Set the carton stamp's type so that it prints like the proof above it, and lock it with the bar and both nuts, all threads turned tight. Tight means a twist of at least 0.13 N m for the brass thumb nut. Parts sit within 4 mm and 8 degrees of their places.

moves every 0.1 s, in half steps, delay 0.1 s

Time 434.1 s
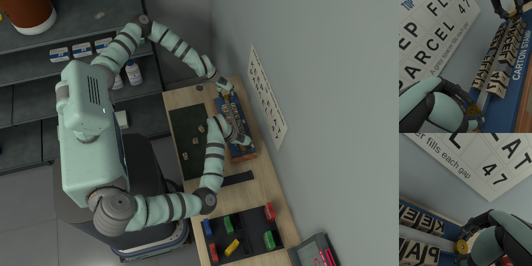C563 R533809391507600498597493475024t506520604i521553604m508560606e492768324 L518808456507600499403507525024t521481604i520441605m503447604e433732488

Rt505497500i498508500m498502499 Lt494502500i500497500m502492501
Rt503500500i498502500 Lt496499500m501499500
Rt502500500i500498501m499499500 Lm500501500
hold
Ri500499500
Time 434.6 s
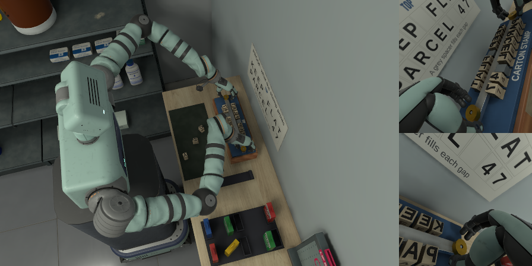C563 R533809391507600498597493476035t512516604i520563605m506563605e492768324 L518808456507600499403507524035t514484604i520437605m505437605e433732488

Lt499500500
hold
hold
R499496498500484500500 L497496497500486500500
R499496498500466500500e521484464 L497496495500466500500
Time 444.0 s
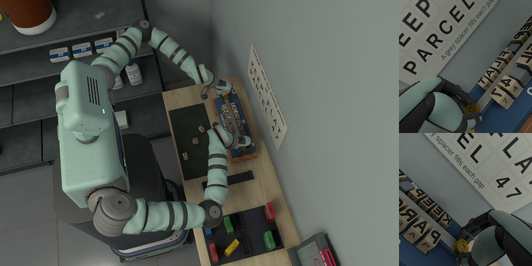C563 R533809391507600501600493506014t504524603i521548604m506553606e495766316 L517809456507600501400507495014t521474603i519445605m504451604e432736489

R500496494500542500500 L500494492500542500500t489476490m500507497
R500496494500532500500t519528488m497481490 L500494492500532500500e516470496
R498496493500522500500 L498494491500522500500t485476489e514478495
Rt522528488i497493497 L498494491502512500500
R497496495500504500500t522528488i496490496m501483492 Lt483477489i498517493
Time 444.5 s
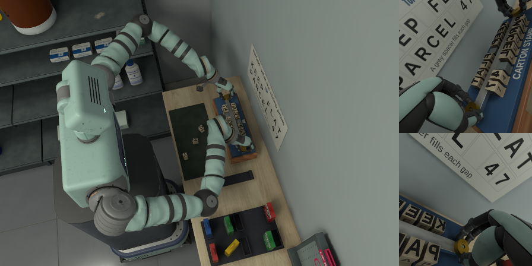C563 R533809391507600499597493477012t502526602i521549604m503553605e492768323 L518809456507600498403507523012t524473603i520445605m503453603e433731488

hold
R499496498t522528488i496489495 Lt484476489m502505497
hold
Rt522529487m496483491
Rt517527489i498489495m496483492 Lt489478491i498516495m500504498
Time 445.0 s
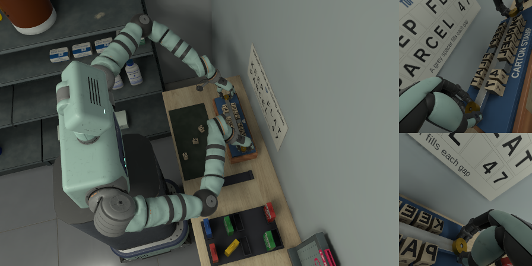C563 R533809391507600498597493477013t504525603i520550604m507552605e492768323 L518809457507600499403507523013t521474603i520445605m504452604e433731488

Rt510512497i499495498m498493497 Lt495490497i499507498m500502499
Rt501500500i500501500m501500500 Lt499500500i500499500m499500500
Rt500499500m501501500 Lt499501500m500499500
Rt501498500i499502500m501502500 Lt498502500i500498500m500497500
Rt502498500i500503500 Lt497502500i500498500m500496500
Rt502496500i500505500m501503499 Lt497503500i500496500m501495500
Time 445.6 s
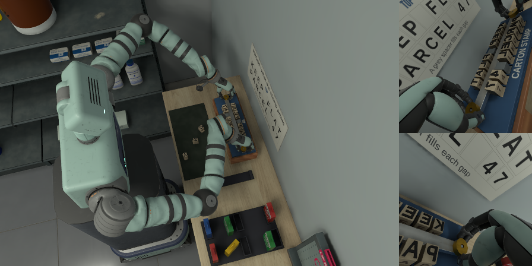C563 R533809391507600498597493476017t501523603i520552604m508554605e492768323 L518809456507600499403507524017t524477603i520443605m503451604e433731488

Rt507490501i500512501m500510500 Lt493508501i500494500m501487501
Rt509491502i499511501m500511500 Lt491508501i500496500m502485501
Rt508495501i500506500m498506500 Lt493505501m502488501
Rt505500501i500501500m498501500 Lm501496500
Rm498498500 Lt498500500m500501500
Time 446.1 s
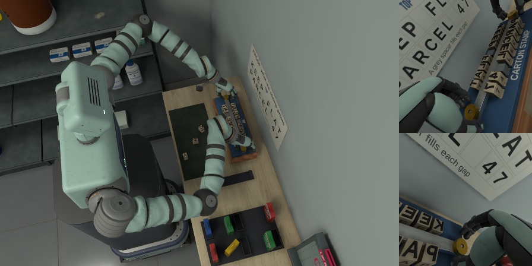C563 R533809391507600498597493476037t511515604i520563605m507564605e492768323 L518809455507600499403507524036t515484605i520438605m505435605e433731488

Lm500502500
hold
hold
R499488498 L499488498
R499478498 L499478498
R497460497501498502500 L497464497500500502500
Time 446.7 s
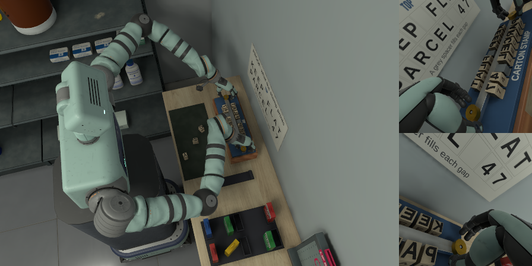C563 R533807391507600498597493476034t512516605i520563605m506563605e492767323 L518807456506600499403507524034t513484604i520438605m505437605e433730488

R491442494501494502500t501497500i500503500m500503500 L493448496501498502500t499503500i500497500m500497500
R479428486499482504500t501492500i500508500m500508500e514484477 L479432495501494504500t499509500i500491500m500492500
R462422480499468504500t500487500i500513500m500513500e518482459 L460424494501490504500t499512500i500487500m500488500
R441426471501448504500t500489500 L438428491501486504500t500510500
R427440463500434506500 L420438488501480504500
